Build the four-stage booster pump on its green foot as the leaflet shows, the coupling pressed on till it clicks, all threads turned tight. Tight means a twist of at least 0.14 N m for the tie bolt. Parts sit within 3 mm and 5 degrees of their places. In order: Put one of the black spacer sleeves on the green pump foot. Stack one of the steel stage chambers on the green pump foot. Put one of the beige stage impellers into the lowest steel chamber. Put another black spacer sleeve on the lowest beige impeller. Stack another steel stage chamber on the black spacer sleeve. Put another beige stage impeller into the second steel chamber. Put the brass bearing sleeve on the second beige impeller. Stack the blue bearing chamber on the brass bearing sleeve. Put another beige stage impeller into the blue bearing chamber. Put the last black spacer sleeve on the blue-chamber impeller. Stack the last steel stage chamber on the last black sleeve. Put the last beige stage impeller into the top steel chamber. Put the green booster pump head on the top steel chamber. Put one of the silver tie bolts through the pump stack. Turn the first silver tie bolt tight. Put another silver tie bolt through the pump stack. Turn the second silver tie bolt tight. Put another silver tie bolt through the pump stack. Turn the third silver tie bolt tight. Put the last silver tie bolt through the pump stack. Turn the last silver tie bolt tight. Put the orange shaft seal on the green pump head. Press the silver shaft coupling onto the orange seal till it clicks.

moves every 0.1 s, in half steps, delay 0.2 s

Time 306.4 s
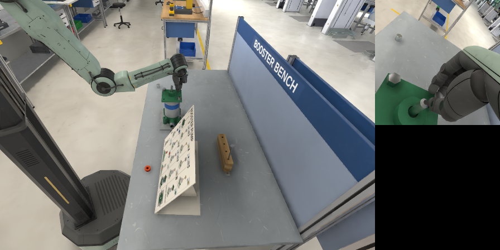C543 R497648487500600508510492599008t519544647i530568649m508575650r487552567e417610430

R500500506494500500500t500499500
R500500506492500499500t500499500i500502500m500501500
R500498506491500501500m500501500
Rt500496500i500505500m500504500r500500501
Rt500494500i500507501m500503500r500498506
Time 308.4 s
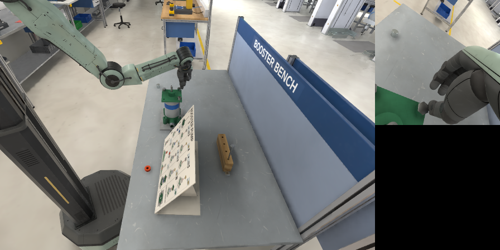C543 R502648494499600500510500599021t517539647i530579650m508579650r487549579e424604436

R466502501t504494501
R467502516t508497501
R480500529t509502501
R496500537t508506500
R517500531t504509499
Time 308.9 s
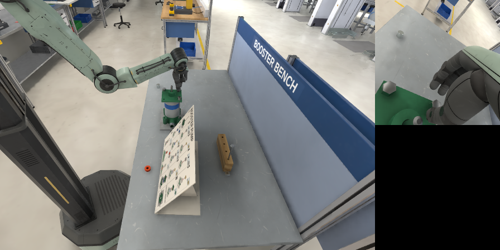C543 R496648492500600500511500599034t516526649i530579650m508579650r487548579e419608434

R531502521t501510498
R537500502t497508498
R533500484t494504499
R519500468t492499500
R501502465t493495501
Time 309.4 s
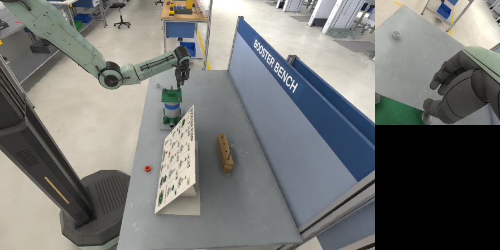C543 R501648498499600500511500599020t526540647i530579650m508579650r487549580e423605437

R483502469t495491502
R469504479t499488503
R463504496t503487504
R463504515t509490503
R479502531t510498502
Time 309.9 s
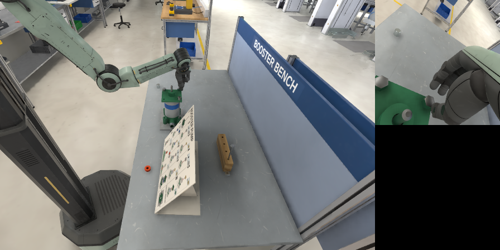C543 R499648491500600500511500599025t510535648i530579650m508579650r487549580e421607434

R498502537t508503500
R517500531t505507499
R530500518t501510498
R535498501t497510498
R535500484t493507499
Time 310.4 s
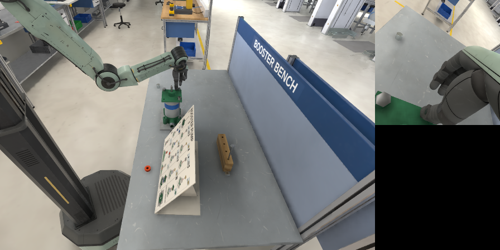C543 R497649497499600500510500599033t527527650i530579650m508579650r487549580e420607436

R523502470t490500500
R504504463t490495501
R486504468t492490502
R470504477t497487503
R463502496t502487503
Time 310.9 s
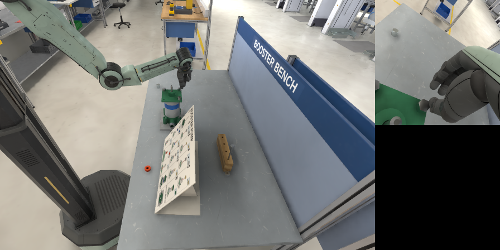C543 R502648493500600500511500599016t516544646i530579650m508579650r487548580e424605436

R463502515t507490502
R479500531t509497501
R498502537t508503500
R517502531t506508499
R531500521t501511499
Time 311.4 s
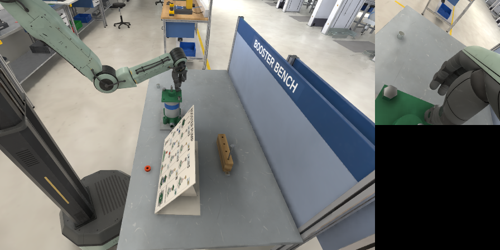C543 R495648494500600500511500599037t519522650i530579650m508579650r487549580e418608435

R537498502t497512498
R537498485t492508499
R524500468t490502499
R505502461t491496501
R484502465t494492502
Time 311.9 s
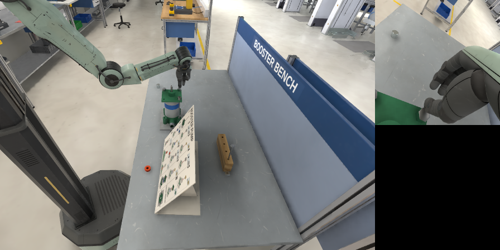C543 R502648497500600500511500599019t524541647i530579650m508579650r487549580e424605437

R467502478t498489503
R460502499t502489502
R465504518t506493501
R481502532t508499501
R497500539t507504500
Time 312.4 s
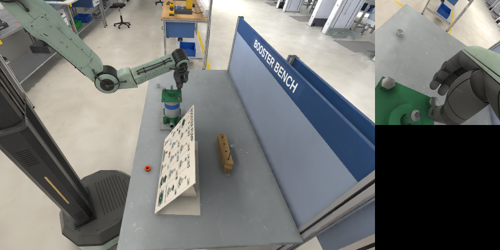C543 R497648491500600500511500599031t513529649i530579650m508579650r487549580e420608434

R518500534t504508499
R533500522t501510499
R540498501t497509498
R537498483t493505499
R522500467t491499500
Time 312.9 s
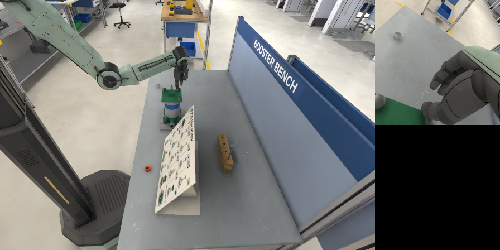C543 R498649499499600500511500599025t527534649i530579650m508579650r487549580e421606437

R500502462
R482502466t497492502
R467500480t500493501
R462500500t503491502
R463502517t508493502
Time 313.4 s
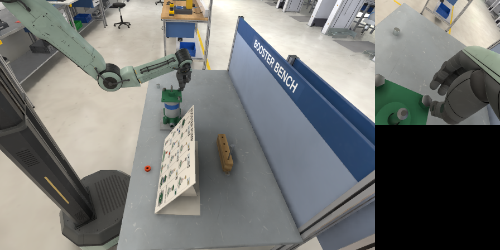C543 R501648491500600501511499599020t512540647i530579650m508579650r487549580e423606434

R478500533t509500501
R497502539t507504500
R520500534t504508499
R533500522t501507499
R538498500t497508499
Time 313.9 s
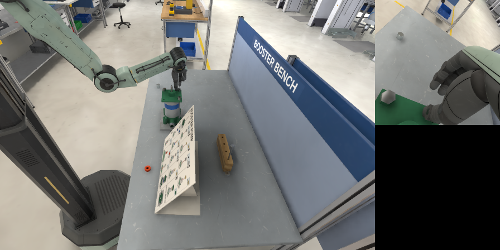C543 R495649496500600500510500599032t523528650i530579650m508579650r487549580e418608435

R538498481t492506499
R524500466t491500500
R503502459t492495501
R475500460t495492501
R454500468t498492501
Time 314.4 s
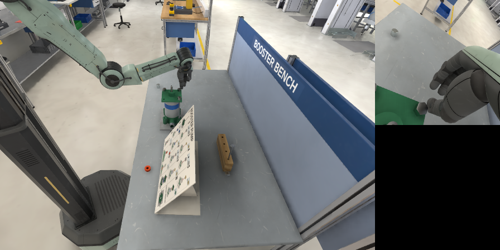C543 R503649494499600500511500599017t519543647i530579650m508579650r487549580e425604436

R463498483t503493501
R487498496t503496501
Rt503500501
Rt503501500
Rt502502500
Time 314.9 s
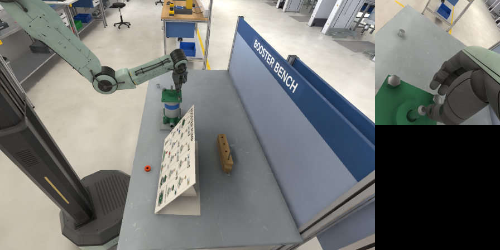C543 R496648488500600500510500599028t517531649i530579650m508579650r487549580e418609432

R498498499
R496498501
R496498501
hold
hold
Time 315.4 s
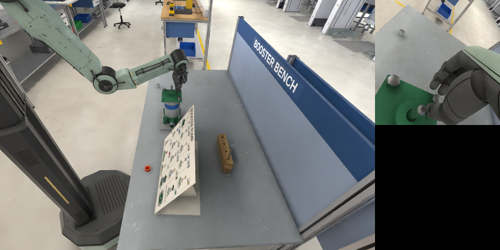C543 R496648489500600500510500599026t519533649i530579650m508579650r487549580e418609433

R501502498505520497500t500502500i500498500m500498500
R501504498509536497500t501506499i500496499m500497499
R498502499509526499500t500502500i500498500m500498500
Rt500504500i500496500m500496500
Rt500503500i500496500m500495500
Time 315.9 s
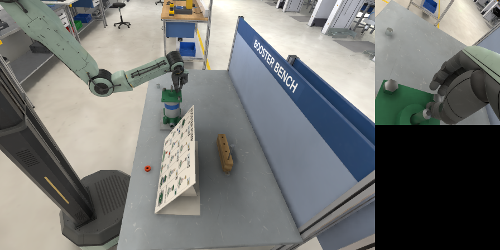C543 R496649488501600504526495596021t520537648i530576650m508576650r487548580e414611431

R502502501t500504500i500495500m500495500
Rt500504500i500495500m500500499
Rt499499500i500495500
Ri500495500
Ri500494500
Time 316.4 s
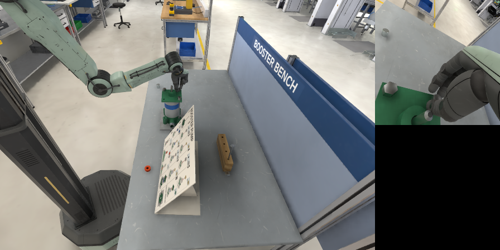C543 R497649489501600505527495596013t520540649i530570650m508574650r487548580e412612430

Ri500495500
Rt501509498i499496498m500497499
Rt503527491i498489495m499488496r500500497
Rt505539483i496483492m499482492r500500496
Ri497485493m499482492
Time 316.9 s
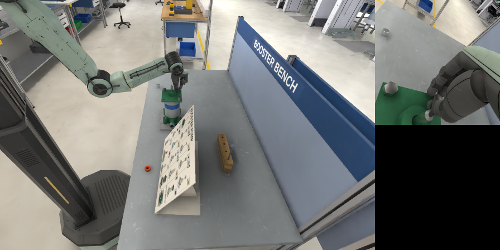C543 R496649489501600505527495596009t520541648i530563649m508574649r487549579e412612430

R501500503500506500500t505537482i497489494m499479490r500500497
R503500505500530500500t505539480i498488493m498478489r500500497
R502500507498556499500t505540479i497487493m498476488r500500497
R505498504499560497500i500486493r500501497
R508500503501550498500t508540480r500501497
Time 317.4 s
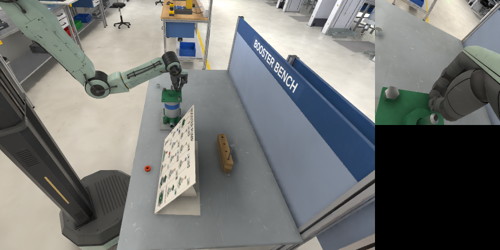C543 R495649489501600505541495591002t517544647i525556646m506574649r487549574e409613430

R506500502501542498500
R506498502501538498500t507541479i497488494r500501497
R506498502500538500500
R508500501500538500500
R506500500498534499500m499474487r500501498
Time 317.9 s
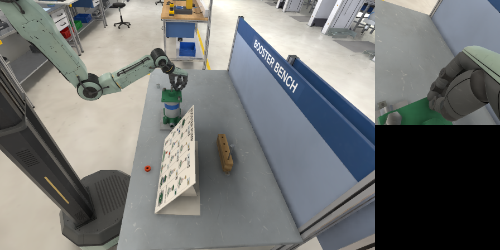C543 R496649489504600504575495566000t517544648i528552645m507575650r487550569e399616430

R506500500499526497500
R506500500500518500500
R504500501500514500500t507538483i497492496m494475488
Rt503518494i499496498m495488496
Rt500500499i500501500m499500500
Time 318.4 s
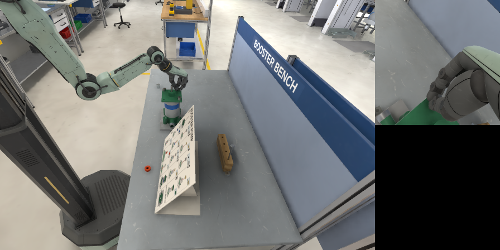C543 R497649489504600503589495546000t517543648i529551645m514575650r487551567e397617431

Rt500500499
Ri500502500m500501499
Rt501501499i500502500
Rt501500500i501503501m500502500
Rt501497500i502509502m500505500r500499502
Rt502493501i502521503m498508500r500499506
